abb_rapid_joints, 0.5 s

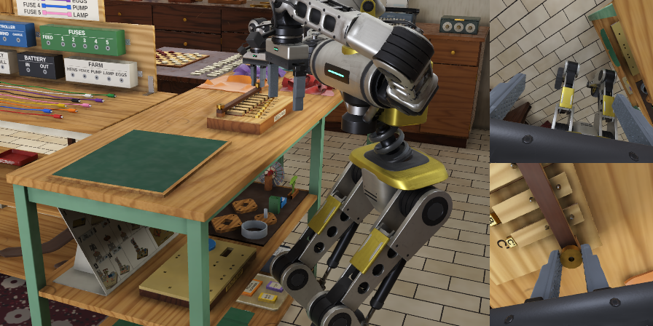R joints 85 123 -90 55 -85 88 -102, -9 -757 844, 0 0 -100, 56 -83 0, 26. L joints 125 46 -89 114 123 -103 72, 333 161 1041, 0 0 -100, 0 -100 0, 110. Torso joints 292. Base. Camera 906 1311 1371, -36 -86 -35, -92 38 1
T_ROB_R: MoveAbsJ [84.6,123.5,-89.6,55.2,-85.4,88.2,-102.3], vmax, fine, tool0;
T_ROB_R: g_MoveTo 25.6;
T_ROB_L: MoveAbsJ [124.6,45.5,-88.6,113.7,123.3,-103.3,72.4], vmax, fine, tool0;
T_ROB_L: g_MoveTo 110.0;
Set_torso [291.8];
Set_base [0.0,0.0,0.0];

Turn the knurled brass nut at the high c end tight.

T_ROB_R: MoveAbsJ [83.8,123.3,-89.7,54.9,-84.5,88.0,-40.7], vmax, fine, tool0;
T_ROB_R: g_MoveTo 0.2;
